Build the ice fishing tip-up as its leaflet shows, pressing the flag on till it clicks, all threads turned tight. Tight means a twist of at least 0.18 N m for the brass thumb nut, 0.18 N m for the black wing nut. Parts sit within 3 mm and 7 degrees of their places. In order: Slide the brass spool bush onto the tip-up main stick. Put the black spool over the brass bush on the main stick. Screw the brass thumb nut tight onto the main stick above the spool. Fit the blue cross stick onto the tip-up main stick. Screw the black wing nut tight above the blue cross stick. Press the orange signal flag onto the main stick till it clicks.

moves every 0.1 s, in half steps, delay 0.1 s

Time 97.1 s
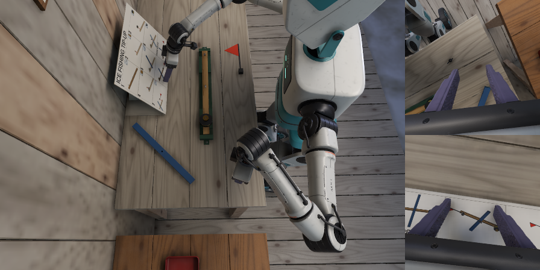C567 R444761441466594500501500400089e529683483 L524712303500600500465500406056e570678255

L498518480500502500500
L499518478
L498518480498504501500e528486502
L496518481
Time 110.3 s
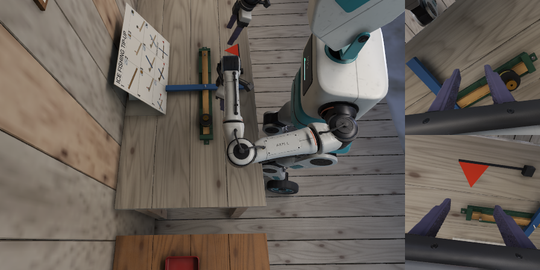C567 R522740477466594500500500400089e603679524 L516747385499600501453500412050e522692311

L519506400497542500500
L519506400497544500500
L519508400499544498500
L519508400499544498500
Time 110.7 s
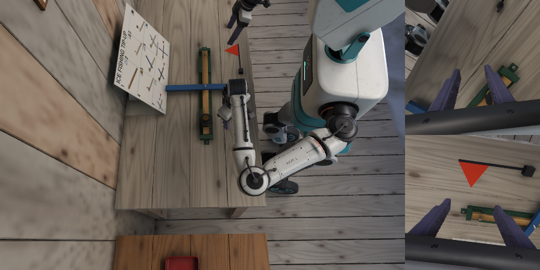C567 R522740477466594500500500400089e603679524 L520748363499600501427500432050e531694289

L519510400499544498500
L520512402497542500500
L520514404497540500500
L515516425499534498500
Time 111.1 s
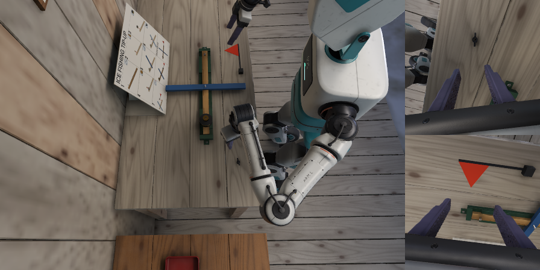C567 R522740477466594500500500400089e603679524 L525751341500600501408500460050e548694270

L509516451499524498500
L504512475498512501500
L501506492498504501500
L500502497
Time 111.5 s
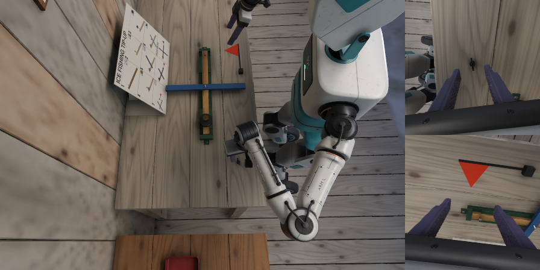C567 R522740477466594500500500400089e603679524 L527754329500600500403500478050e560693261

hold
L499500498500500500500
hold
hold
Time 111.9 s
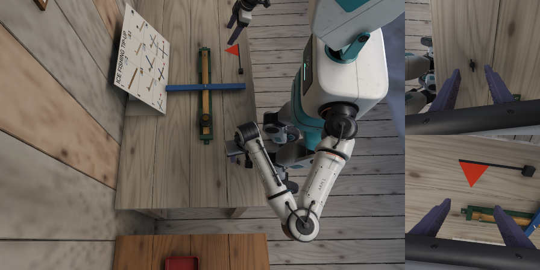C567 R522740477466594500500500400089e603679524 L527754329500600500402500478050e560693261

hold
L501524502500498500500
L501548502500494500500
L501554502
L500548500
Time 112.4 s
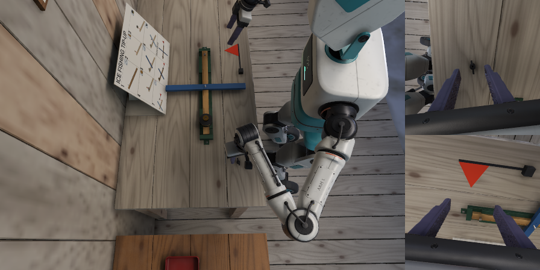C567 R522740477466594500500500400089e603679524 L528759329500600500403500476050e560694261

L500536500
L500522500
L500510500
hold
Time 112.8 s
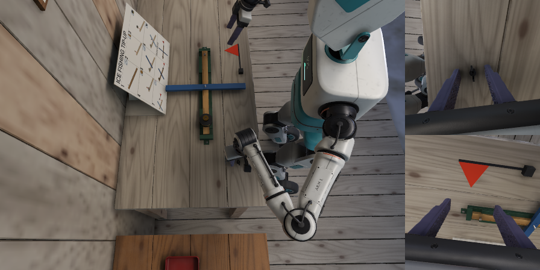C567 R522740477466594500500500400089e603678524 L528768329500600500403500476050e561697261

hold
L500500500500500500460
L500500500500500500460
L500500500500500500460
hold
L500500500500500500462
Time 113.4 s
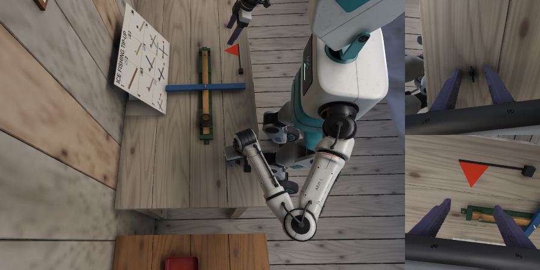C567 R522740477466594500500500400089e603678524 L527768329500600500403500476037e561697261

hold
hold
hold
hold
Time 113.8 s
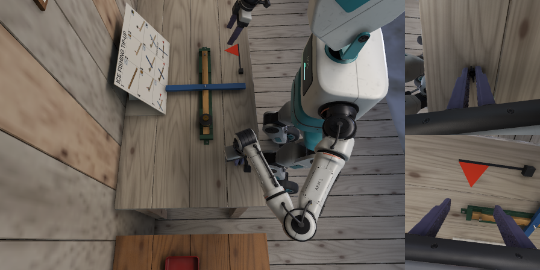C567 R522740477466594500500500400089e603679524 L527768329500600500403500476013e561697261

hold
L500474503500488500500e496486501
L497448512500472500500
L485442538500450500500
L474448566499428498500
